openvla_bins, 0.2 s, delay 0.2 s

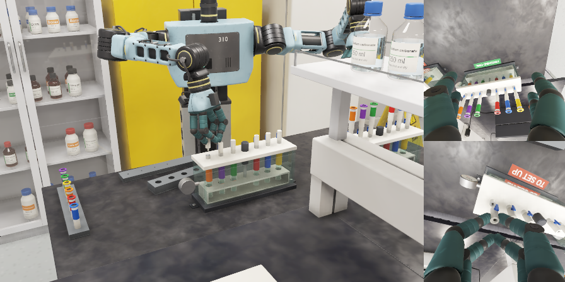R 1 -6 1113, 23 95 23, 68 -32 65, 6, tips 19 -11 129, 19 11 130, -19 5 128, -19 -5 128. L 499 -231 1396, 7 99 13, 98 -9 16, 112, tips 19 66 131, 19 -66 131, -19 -66 131, -19 66 131. Base. Camera 615, -3 -93 -38

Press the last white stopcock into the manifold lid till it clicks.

127 130 128 128 128 128 0 128 128 128 128 128 128 128 128 128 128 128 128 128 128 128 128 128 128 255 128 128 128 128 128 128 128 128 128 128 128 128 128 128 128
